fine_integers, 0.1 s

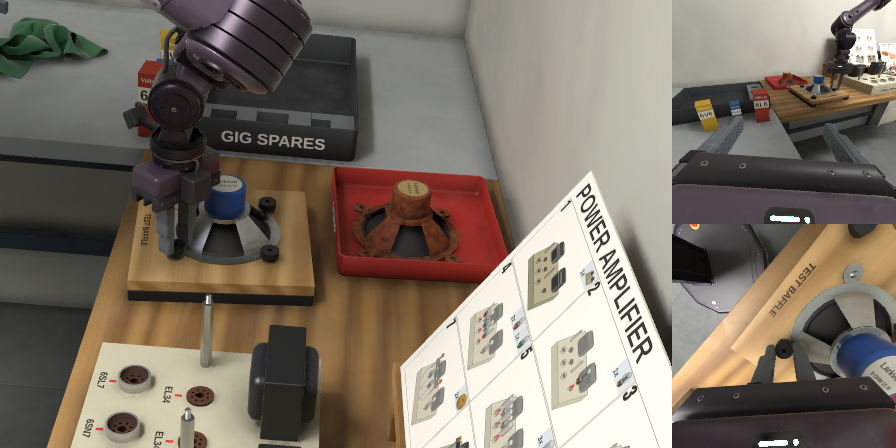R 345 -206 60, 0 0 -100, 100 5 0, 23. L 408 350 162, 38 -91 -15, -93 -37 -8, 110. Base. Camera -425 -1094 840, 66 53 -53, 67 -73 10
34497,-20553,6044,-21609,-22803,12,2312,40775,35012,16237,15953,-11689,14485,11000,0,0,0

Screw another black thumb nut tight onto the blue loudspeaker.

34473,-20530,6105,-26222,-17300,39,1523,40748,35020,16241,15955,-11702,14492,11000,3,-1,0
